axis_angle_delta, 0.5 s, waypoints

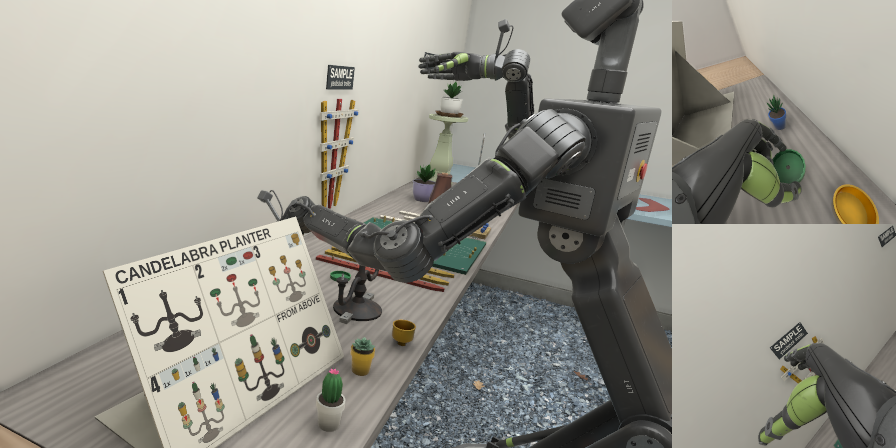R 505 -121 569, 62 75 -23, 78 -61 13, 96, tips 15 -12 123, 21 106 124, 4 106 125, -13 107 122, -28 104 102. L 574 479 58, 45 5 -89, 10 -99 -1, 32, tips 15 -13 124, 16 -78 126, 6 -43 64, -10 -41 57, -21 -41 52. Base. Camera -260 1169 545, 60 -74 -29, -76 -65 9

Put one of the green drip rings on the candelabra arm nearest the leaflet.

right position: 0.0 0.0 0.0
left position: -6.6 -8.7 7.0; rotation: 0.01 0.02 -1.00 16.8; gripper: 1.8; thumb: 0.1 -1.5 -0.2; index: 0.1 1.6 -0.2; middle: 0.0 -0.2 -0.1; ring: 0.0 -0.3 -0.2; little: 0.0 -0.1 -0.1
base: 0.0 0.0 0.0
